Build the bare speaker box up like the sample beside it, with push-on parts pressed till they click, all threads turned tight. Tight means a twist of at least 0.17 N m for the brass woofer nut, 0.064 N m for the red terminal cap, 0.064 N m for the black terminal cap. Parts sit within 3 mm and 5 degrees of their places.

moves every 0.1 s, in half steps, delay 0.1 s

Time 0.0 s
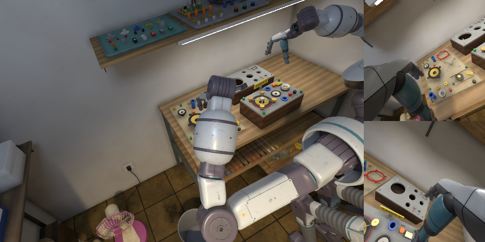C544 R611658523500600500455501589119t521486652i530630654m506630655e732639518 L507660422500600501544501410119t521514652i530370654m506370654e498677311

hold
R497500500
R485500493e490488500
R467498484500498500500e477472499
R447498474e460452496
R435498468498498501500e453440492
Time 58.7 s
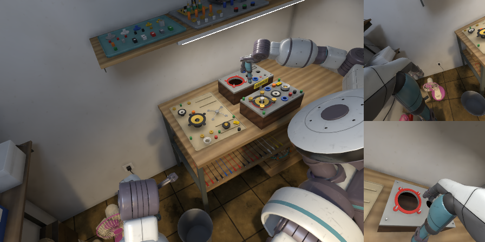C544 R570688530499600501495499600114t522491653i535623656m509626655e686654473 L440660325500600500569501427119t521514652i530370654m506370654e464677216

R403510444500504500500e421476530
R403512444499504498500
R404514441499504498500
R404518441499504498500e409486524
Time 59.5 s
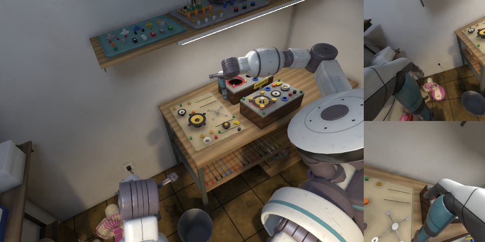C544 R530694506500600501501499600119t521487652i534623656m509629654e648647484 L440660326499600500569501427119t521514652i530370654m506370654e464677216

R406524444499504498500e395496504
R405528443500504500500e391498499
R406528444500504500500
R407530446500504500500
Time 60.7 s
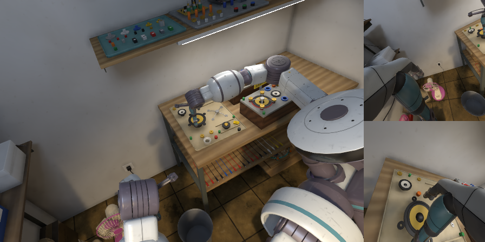C544 R487715480501600500508500600119t522487652i534623656m509629654e596652480 L440660326500600501569501427119t521514652i530370654m506370654e464677216

hold
hold
hold
R503508498
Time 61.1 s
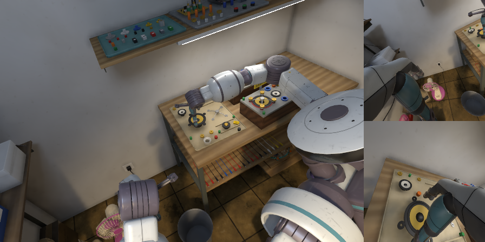C544 R487715480501600500508500600119t521487652i534623656m509629654e596652480 L440660326500600501569501427119t521514652i530370654m506370654e464677216

R504514495
R504512495
R500506497
R500510500
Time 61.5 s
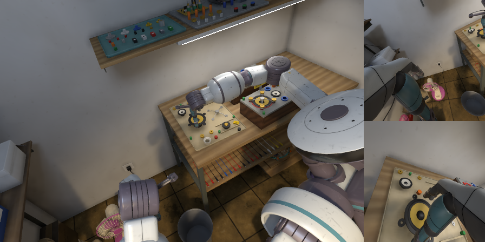C544 R487717479501600500508500600119t521487652i534623656m509629654e596654481 L440660326500600501569501427119t521514652i530370654m506370654e464677216

R500518500
R500520500
R500514500
R500506500
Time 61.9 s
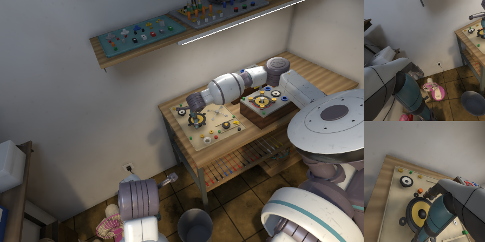C544 R487720479501600500508500600119t522487652i534623656m509629654e596655481 L440660326500600501569501427119t521514652i530370654m506370654e464677216

R500502500
Rt500506501i500503499m500498500
Rt500509501i500500499m500495500
Ri500500499m500494500
Rt500506500i500503499m500494500
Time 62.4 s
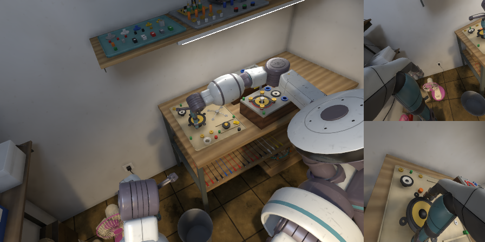C544 R487721479501600500508500600110t522493653i533622656m509626654e596656481 L440660326500600501569501427119t521514652i530370654m506370654e464677216

Rt500501500i500507498m500494500
Rm500494500
Rm500494500
Rt500508502i500501500m500498501
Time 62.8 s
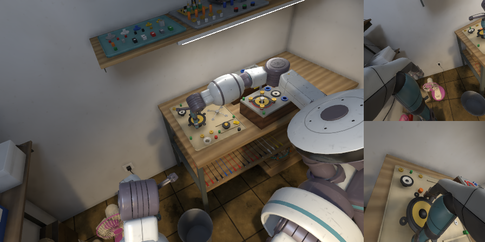C544 R487721479501600500508500600109t522493653i533626655m509620654e596656481 L440660326500600501569501427119t521514652i530370654m506370654e464677216

Rt500518502i500495501m500496500
Rt500526502i500491502m500492500
Rt500525501i500491502m500488500
R498494501m500485500
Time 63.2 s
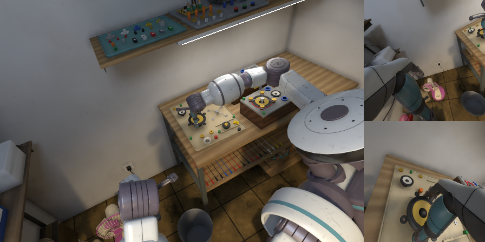C544 R487721479501600500508500600103t522499654i533623655m509622654e596656481 L440660325500600501569501427119t521514652i530370654m506370654e464677216

R500488500t499521501
R500480500i499492502e504484499
R500474500
R500468500
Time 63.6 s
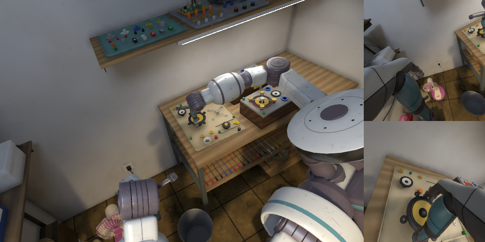C544 R487718479501600500508500600103t522499654i534623656m509622654e596655481 L440660326500600501569501427119t521514652i530370654m506370654e464677216

R502468499
R500476500
hold
hold
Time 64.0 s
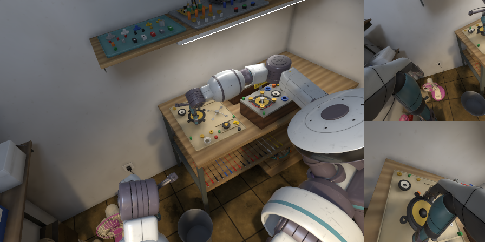C544 R487713479501600500508500600103t522499654i533623656m508621654e597652480 L440661326500600501569501427119t521514652i530370654m506370654e464677216

R511476509500498500500
R524454520500496500500
R544438537500492503500e563468512
R562438552500488503500e587468514
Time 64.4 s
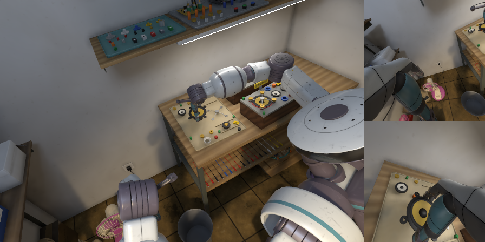C544 R490708482500600500506500600103t522499654i533623656m508621654e600650481 L440661326500600501569501427119t521514652i530370654m506370654e464677216

R571440562501486502500e597474515
R574446565500484500500e600488512
R575454567500484500500e599492508
R576454568501484502500e598492503
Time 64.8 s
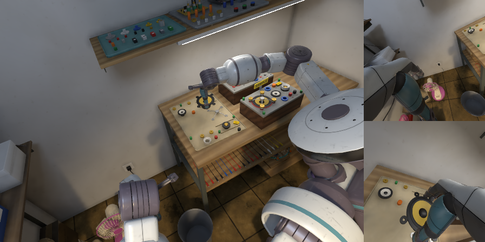C544 R505696495500600500495500600103t522499654i533623656m508621654e619645484 L440661326500600501569501427119t521514652i530370654m506370654e464678216

R578458567501484502500e600496499
R579462569500484503500e598502496
R580464571500484503500e596506493
R578468572501484502500e589508490
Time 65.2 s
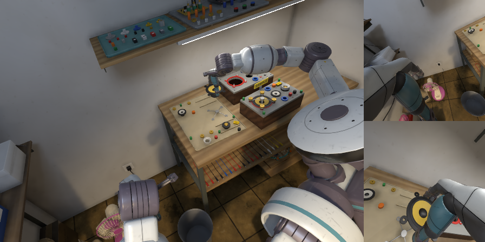C544 R521688510498600500483500599103t521499654i533623656m508621654e640645484 L440661326500600501569501427119t521514652i530370654m506370654e464678216

R580474571500484500500e585514488
R580478571500484500500e583514485
R581484572501484502500e579514483
R581488572501484502500e573516482
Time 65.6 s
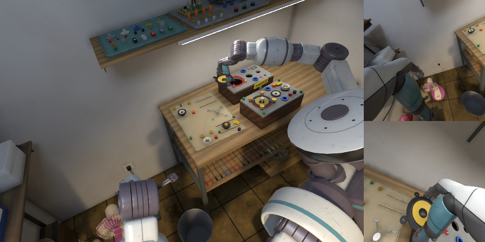C544 R538683525498600500471500596103t521499654i533623656m508621654e659647482 L440661326500600501569501427119t521514652i530370654m506370654e464678216

R581502572500484503500e572522480
R578520567501484502500e565526481
R562548556501488502500e554530483
R544568540501492502500e538526488
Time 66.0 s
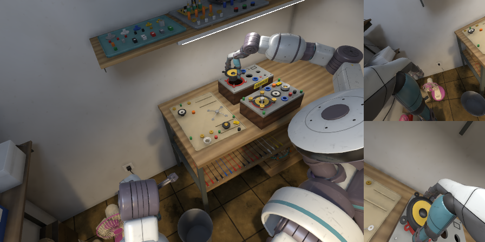C544 R555685540497600500460499592103t521499654i533623656m508621654e674651478 L440661326500600501569501427119t521514652i530370654m506370654e464678216

R522568521
R506550505
R499528498500500500500
hold
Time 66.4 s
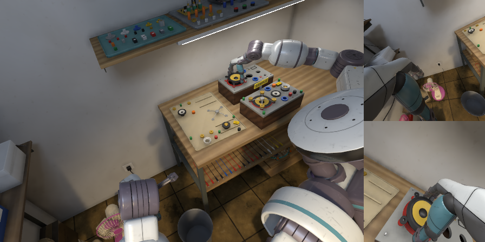C544 R559698544496600500457499590103t521499654i533623656m508621654e679656476 L440660326500600501569501427119t521514652i530370654m506370654e464677216

hold
hold
hold
R497500502500498500500
R496504508
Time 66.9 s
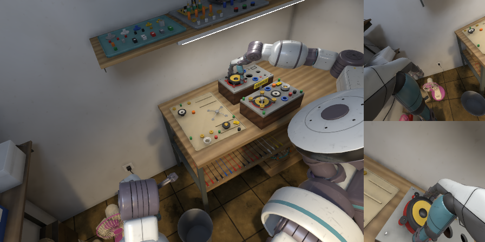C544 R559699544496600500457499590103t521499654i533623656m508621654e679657476 L440660326500600501569501427119t521514652i530370654m506370654e464677216

R499506506
R501506502
R502506499
R499508498
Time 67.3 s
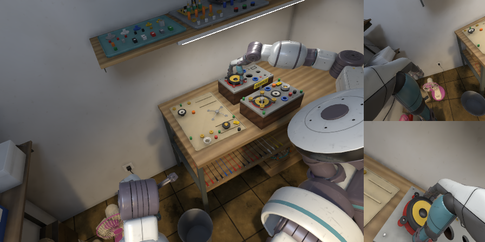C544 R559701546496600500457499590103t521499654i533623656m508621654e679657477 L440660326500600501569501427119t521514652i530370654m506370654e464677216

R499508498
R500506500
R500502500
hold
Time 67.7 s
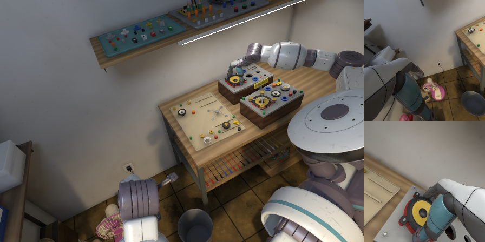C544 R559702545496600500457499590103t521499654i533623656m508621654e679658477 L440661326500600501569501427119t521514652i530370654m506370654e464677216

hold
R502500499t501516501i499494501m501489500
Rt500505500i500498500m500496500
Rt500499500i500501500m500501500
hold
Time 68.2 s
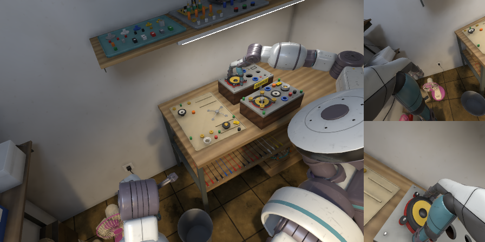C544 R559703545496600500457499590104t522497653i533623655m509622654e679658477 L440660326500600501569501427119t521514652i530370654m506370654e464677216

Ri500501500m500501500
Rt500499500i500501500m500501500
Rt500494500i500503499m500504500
Rt500493500i500504499
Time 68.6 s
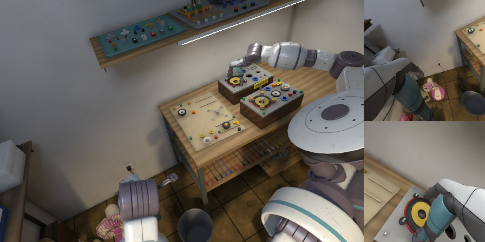C544 R559702545496600500457499590106t521497653i533624655m508623654e679658477 L440660326500600501569501427119t521514652i530370654m506370654e464677216

Rt500494500i500504499
hold
R500498500
R500492500i500499500
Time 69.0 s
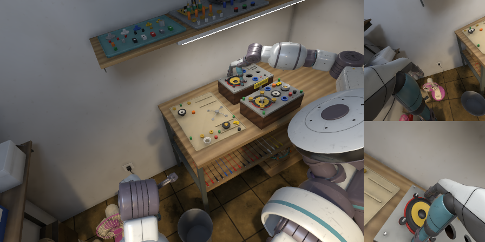C544 R559703545496600500457499590117t521490653i533629654m509626654e679658477 L440660326500600501569501427119t521514652i530370654m506370654e464677216

R500482500
R500468500i500498500
R496460498t500504500i500498500m501498500
R483458493500496500500t500508500i500495500m501495500
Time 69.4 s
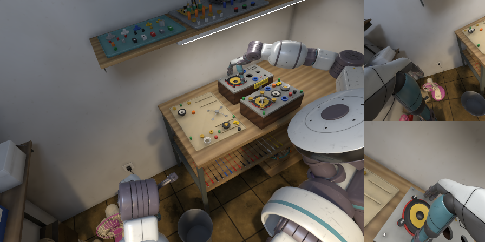C544 R559698545496600500457499590116t522490653i533626654m509626654e679657477 L440660326500600501569501427119t521514652i530370654m506370654e464677216

R465462486499494498500t500510500i500492500m500491500e474480509 Le500500500
R435474475499490498500t500511500i500490500m500489500e454478515
R411486465502486499500t500511500i500489500m500489500e441484520
R400500461502484499500i500489500m500489500e434488521
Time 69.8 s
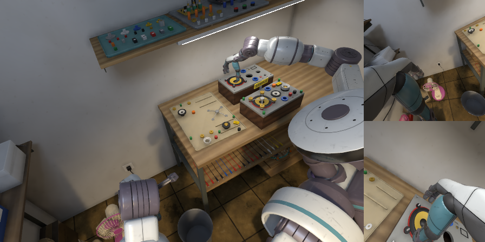C544 R549691541497600499452499588094t522502653i533616654m509616654e673654479 L440660326499600500569501427119t521514652i530370654m506370654e464677216

R400506461500484500500t500508500i500489500m500489500e431490520
R400510461500484500500t500506500i500494500m500495500e430492518
R402514459500484500500t500502500i500499500m500500501e426496516
R402518459500484500500t500507500i500497500m500498500e424502515
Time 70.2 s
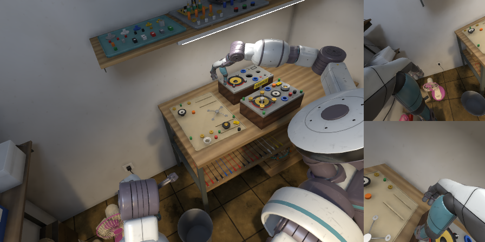C544 R528692533498600499442499581074t522511653i533605654m509605654e658651483 L440660326499600500569501427119t521514652i530370654m506370654e464677216

R400520461500484500500t500501500i500498500m500498500e425502512
R400522461500484500500t500505500i500497500m500497499e423498509
R403522461502484499500t500498500i501500500m500499500
R405524460503484500500
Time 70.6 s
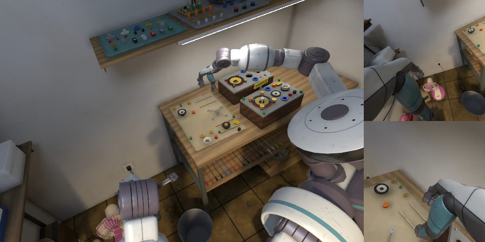C544 R507697524499600499432500574068t522515653i533603654m509604654e641651485 L440660326499600500569501427119t521514652i530370654m506370654e464677216

R405530460500486500500
R404528463500486500500e420506498
R403530461500484500500e418504495
R405530460501484502500e421510493
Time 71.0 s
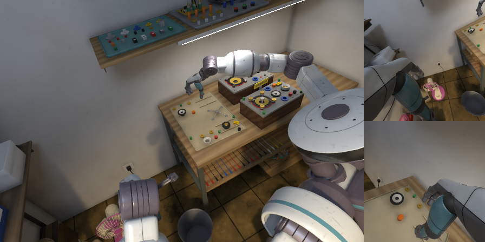C544 R487703516500600499425501566070t522513653i534603654m509603655e624653486 L440661326500600500569501427119t521514652i530370654m506370654e464677216

R406534462501486502500e421516490
R411540465503486500500e417522488
R421548468502486499500e423522486
R449548480
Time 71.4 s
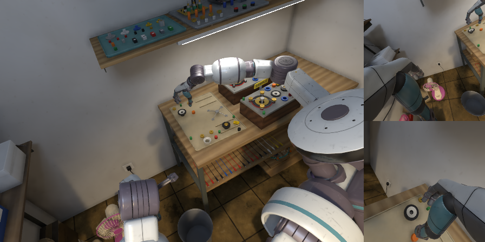C544 R467711508501600499418501557070t522513653i534603654m509603655e606656483 L440660326499600500569501427119t521514652i530370654m506370654e464677216

R480544492
R498528501
L503498500
hold
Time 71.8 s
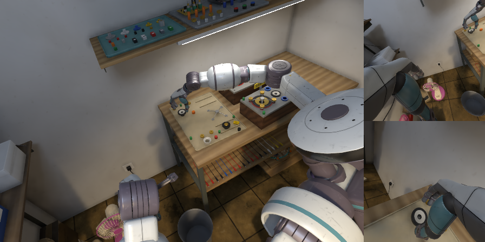C544 R462718506501600500417501555070t522513653i534603654m509603655e599660482 L440660326500600500569501427119t521514652i530370654m506370654e464677216

hold
R502514499
R504528502
R504532502500498500500
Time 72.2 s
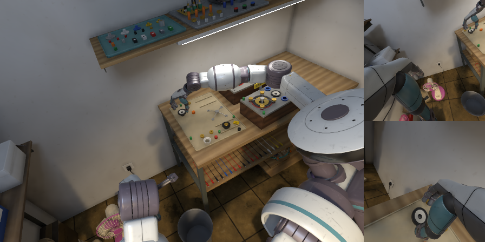C544 R463720506501600500417501555070t522513653i534603654m509603655e600660482 L440660325500600501569501427119t521514652i530370654m506370654e464677216

R501524502
R500516500
R500512500
Re500496500
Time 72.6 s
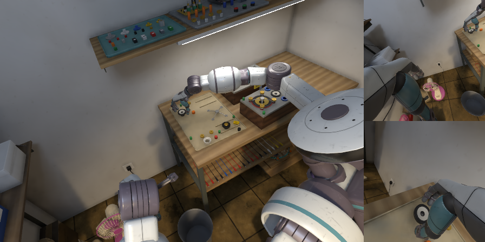C544 R463725506500600500416500555070t522513653i534603654m509603655e600663482 L440660326500600501569501427119t521514652i530370654m506370654e464677216

hold
R499500498
Rt500503500i500498500m500498500
Rt500506500i500495500m500495500
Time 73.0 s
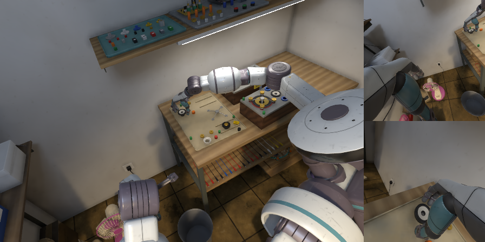C544 R463725506500600500416501555070t522513653i534603654m509603655e600663482 L440660326500600501569501427119t521514652i530370654m506370654e464677216

Rm500495500
Rt500505500i500495500m500495500
Rt500504500i500495500m500495500
Ri500495500m500495500
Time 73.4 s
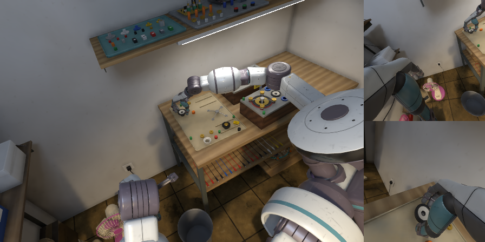C544 R463725506500600500416501555059t522519653i534598654m509598655e600663482 L440660326500600501569501427119t521514652i530370654m506370654e464677216

Rt499503500i500495500m500495500
Rt499503500i500495500m500495500
Rt500501500i499500500m500499499
Rt501506500i499499500m500498499
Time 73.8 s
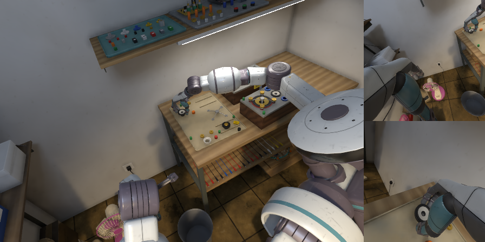C544 R463725506500600500416501555053t521520653i534593655m509593655e600663482 L440660326500600501569501427119t521514652i530370654m506370654e464677216

Rt501511499i499497500m500497499
Rt501512499i500495499m500495499
Rt501512499i500493499m500493499
R500494500
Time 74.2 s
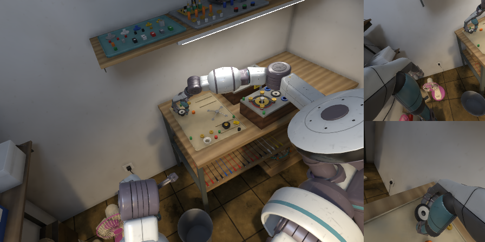C544 R463725506500600500416501555051t522522653i534593655m509593654e600663482 L440660326500600501569501427119t521514652i530370654m506370654e464677216

R500488500
R500480500t501512498
R500476500
R501472502
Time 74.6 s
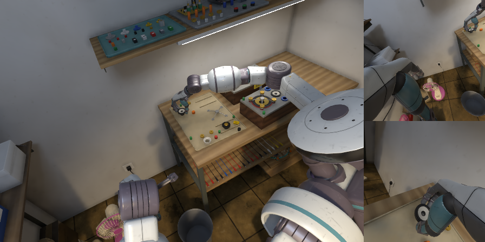C544 R463722506500600500416500555051t522521653i534593654m509593655e600662482 L440660326500600501569501427119t521514652i530370654m506370654e464677216

R501472502
R500480500
hold
hold
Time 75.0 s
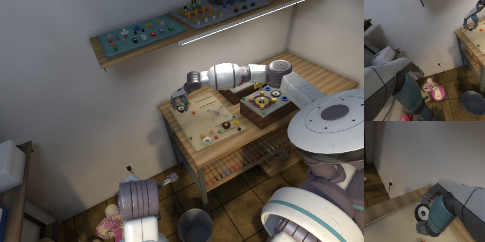C544 R463718506500600500416500555051t522521653i534593654m509593655e600660482 L440660326500600501569501427119t521514652i530370654m506370654e464677216

hold
R520484508
R542468517500498500500e543482509
R568456530500494500500e568478513
R586456537500492500500e584484514
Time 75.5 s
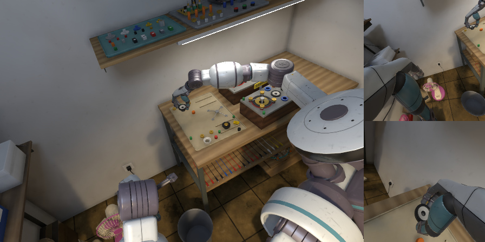C544 R467715508500600500416500554051t522521653i534593654m509593655e604659483 L439661326500600501569501427119t521514652i530370654m506370654e464677216

R598460541498494501500e591490514
R598462541498494501500e593494510
R598464541499492498500e590494505
R598466541499492498500e583496502
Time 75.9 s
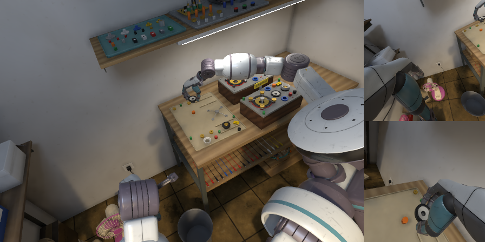C544 R486706516499600500413499550051t522521653i534593654m509593655e623656486 L440660326500600501569501427119t521514652i530370654m506370654e464677216

R597466543499492498500e580496499
R600470544499492498500e583496495
R599470542499492498500
R599470542500492500500
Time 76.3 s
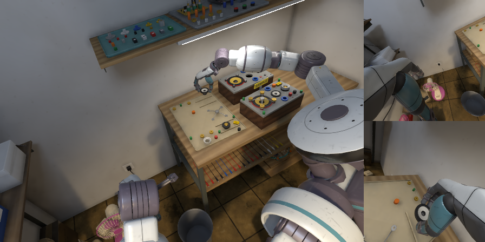C544 R507699525500600500410500544051t522521653i534593654m509593655e641655486 L440660326500600501569501427119t521514652i530370654m506370654e464678216

R599474542499492498500
R600474544499494498500e571502486
R599476542499494498500e566498485
R601478541500492500500e563502485
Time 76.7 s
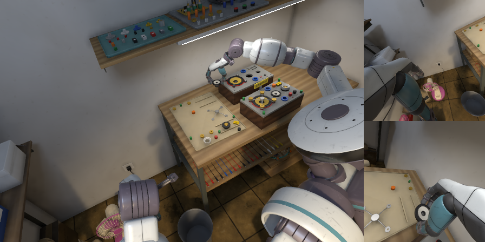C544 R528693534500600500408500539051t522521653i534593654m509593655e657656484 L440660326500600501569501427119t521514652i530370654m506370654e464678216

R601478541500492500500e562502483
R603482544499492498500e556500482
R601486545499492498500
R600486544499492498500
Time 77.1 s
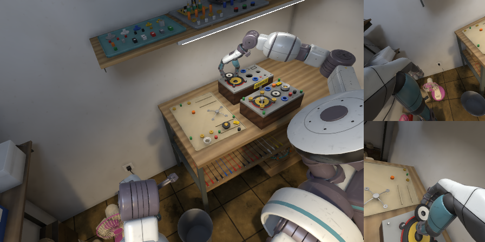C544 R550689543500600500406500534051t522521653i534593654m509593655e670657480 L440661326500600501569501427119t521514652i530370654m506370654e464678216

R602496543499494498500
R600502544500494500500e540506484
R596518542500492500500e539508482
R586534537499494498500e532506487
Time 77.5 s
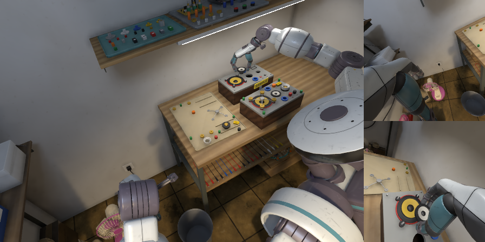C544 R571688552500600500404500529051t522521653i534593654m509593655e680658476 L440660326500600501569501427119t521514652i530370654m506370654e464677216

R554548523499496498500e520512490
R521544509
R501526502
hold
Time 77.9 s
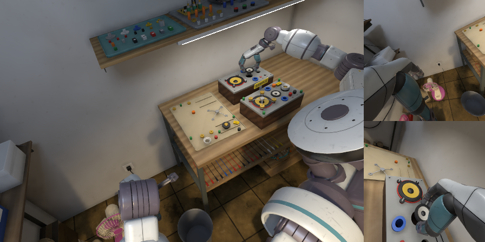C544 R583696558500600500403500525051t522521653i534593654m509593655e685661474 L440660326499600501569501427119t521514652i530370654m506370654e464677216

hold
hold
R503502500
R503508500500500497500
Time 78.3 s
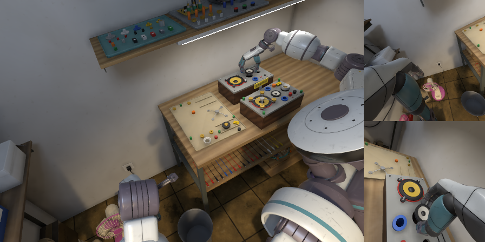C544 R583697558500600500403500526051t522521653i534593654m509593655e685661474 L440660326500600501569501427119t521514652i530370654m506370654e464677216

R502516499
R499522498
R500524500
R501520502
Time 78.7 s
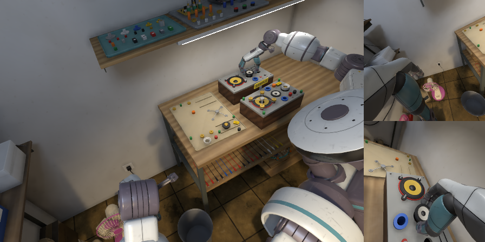C544 R584700558502600500403501526051t522521653i534593654m509593655e685662474 L440660326500600501569501427119t521514652i530370654m506370654e464677216

R500510500
R500502500
hold
R500500500
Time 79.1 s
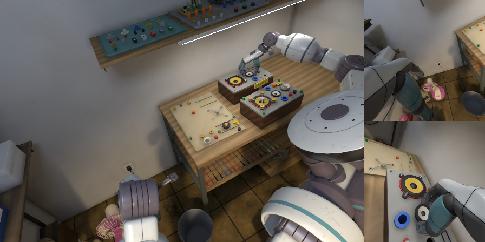C544 R584703558501600500403501526051t522521653i534593654m509593655e685663474 L440660326500600501569501427119t521514652i530370654m506370654e464677216

Rt501509499i499496500m500495499
Rt500503500i500498500m500498500
Rt500499500i500501500m500501500
hold
Ri500501500m500501500
